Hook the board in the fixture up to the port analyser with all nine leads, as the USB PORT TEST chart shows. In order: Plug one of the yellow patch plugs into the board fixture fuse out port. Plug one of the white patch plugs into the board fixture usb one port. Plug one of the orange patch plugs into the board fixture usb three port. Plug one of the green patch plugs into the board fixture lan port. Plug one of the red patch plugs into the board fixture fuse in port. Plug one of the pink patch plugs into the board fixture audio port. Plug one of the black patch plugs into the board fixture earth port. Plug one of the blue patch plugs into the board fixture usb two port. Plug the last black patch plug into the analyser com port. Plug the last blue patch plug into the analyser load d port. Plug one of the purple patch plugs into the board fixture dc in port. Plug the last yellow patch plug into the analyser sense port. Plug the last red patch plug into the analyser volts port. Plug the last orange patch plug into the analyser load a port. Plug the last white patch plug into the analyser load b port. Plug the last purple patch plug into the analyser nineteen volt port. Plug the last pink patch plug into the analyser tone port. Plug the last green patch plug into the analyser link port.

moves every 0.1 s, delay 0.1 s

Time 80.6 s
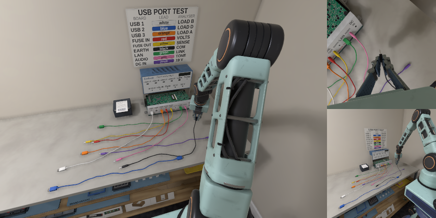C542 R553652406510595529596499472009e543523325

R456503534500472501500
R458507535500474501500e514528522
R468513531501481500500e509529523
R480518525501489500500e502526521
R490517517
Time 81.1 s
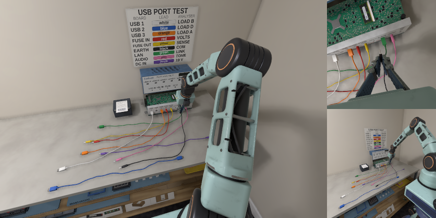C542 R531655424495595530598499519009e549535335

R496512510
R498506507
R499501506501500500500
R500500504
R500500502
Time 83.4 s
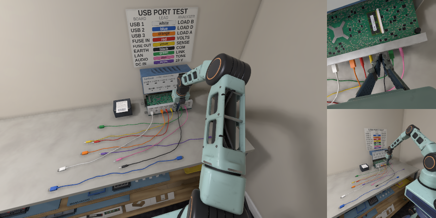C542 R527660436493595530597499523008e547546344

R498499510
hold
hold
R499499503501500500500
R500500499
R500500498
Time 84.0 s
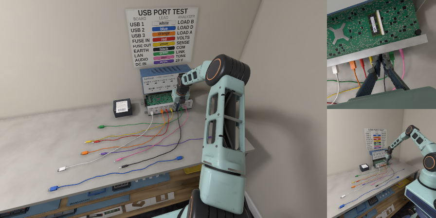C542 R527660437493595530597500523008e547546343

R500500499500500500500
hold
hold
R500500499500500500510
R500500499500500500509
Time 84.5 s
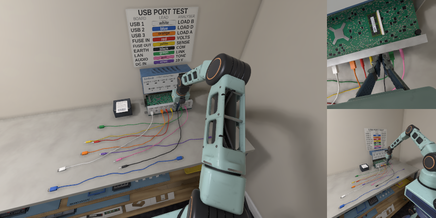C542 R527660436493595531597500523008e547546343

hold
hold
R501497499
R501485494500502500500
R501474485500505500500
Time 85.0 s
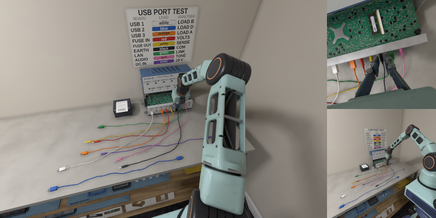C542 R527659435493595531597500523018e547543341

R501474469500513500500
R501483456499522500532
R499492451499527500500
R498500452500528500500
R498503452499528500500
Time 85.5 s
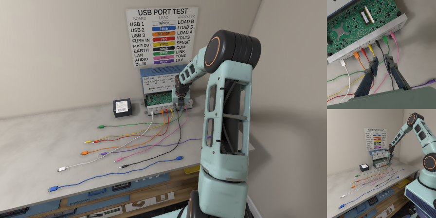C542 R527649418502595532600500494031e537527330

R498503453499528500500e466483479
R498502453499528500500
R498503452499528499500
R498503452499528499500
R498503452499527500500
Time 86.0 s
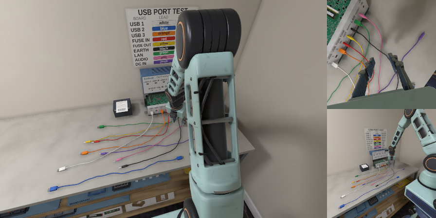C542 R526650392517595527583501444050e518516318

R498503451499528500500
R498503451499528499500
R497505450499528499500
R498509449499527500500
R499515457499520500500
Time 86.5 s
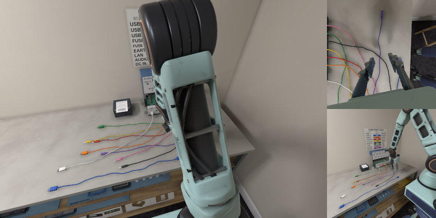C542 R524652365528595515543501410050e505512307

R499521466499513500500
R498520478499507500500
R499515487
R500509494
R500504497
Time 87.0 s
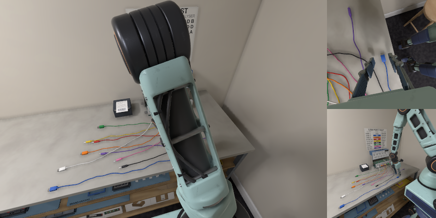C542 R523661349531595508522501402050e497515307

hold
hold
R500501500
hold
R500501500500500500475
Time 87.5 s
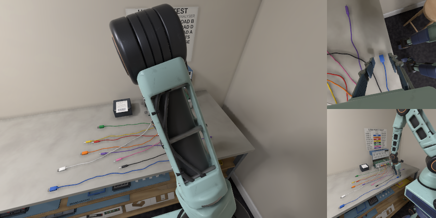C542 R523663348530595507522500403050e496516307

R499503500500498500500
R498506500499497500500
R498510500
R499512500500500500497
R500510500
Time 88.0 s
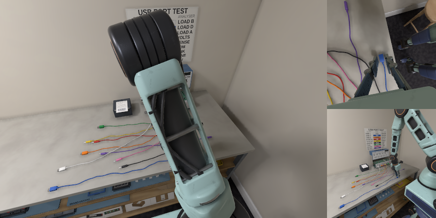C542 R523666348530595507525499403023e495518309

R500506500500500500478
hold
R500501500
hold
hold
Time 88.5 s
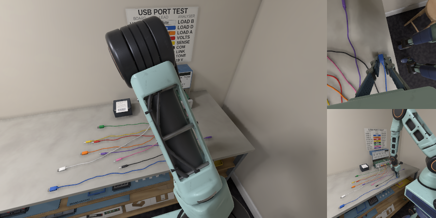C542 R523668348530595507525500403015e493520312

hold
R500484501500499500500e513487489
R498468505500496500500e524477478
R493464518500488500500
R487469532500479500500
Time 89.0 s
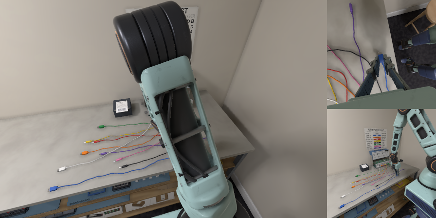C542 R522659350530595509529500404014e498515307

R484481541500474500500
R483493543500472500500
R482499545500471500500
R482499544501472500500
R483498543501472501500
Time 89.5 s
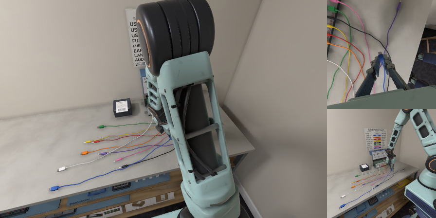C542 R513653372522595522572499430014e505513308

R482498543501471501500
R482498544501471501500
R482499543501472501500
R482499543501472501500
R483499543501472501500
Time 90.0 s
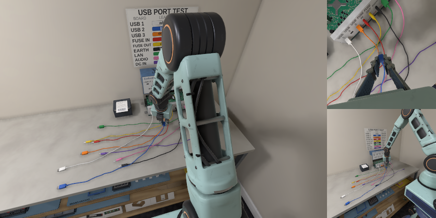C542 R504652396507595530597500477014e514518319

R482501545501471501500
R482506545500473501500
R485513539500481500500
R489518531501489500500
R493517519
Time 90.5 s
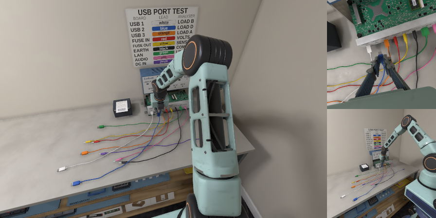C542 R495655419494595529598500521014e527531335

R497512510501499501500e503513510
R499506506
R499502505
R498500503
R499500502
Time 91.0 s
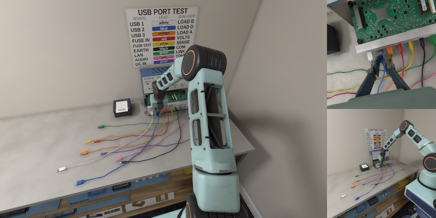C542 R494660424492595530597501523014e528539341

hold
R500500501
hold
hold
hold
R500499502
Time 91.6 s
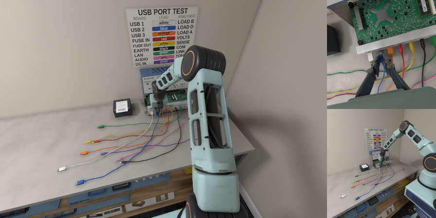C542 R494660425492595530597501523014e528539341

R500499504
R499499506
R499500506
R499500505
R498499506501500500500
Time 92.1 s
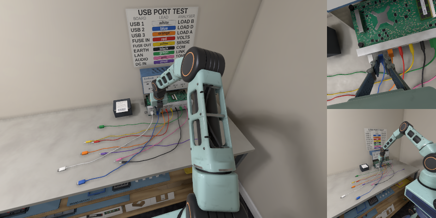C542 R494659427492595530597501523014e528541342

R498499508502500500500
R498499510
R498499511
R498499512503500501500
R498499510
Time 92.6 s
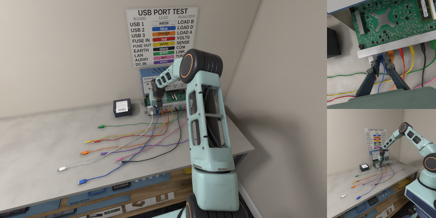C542 R493659429493595529597500523014e527542344

hold
hold
R499499503502500500500
R500499499501500500500
R500499498
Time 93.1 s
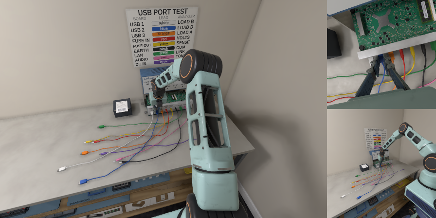C542 R493659429493595530597500523014e527542343

hold
hold
R500499500
hold
hold
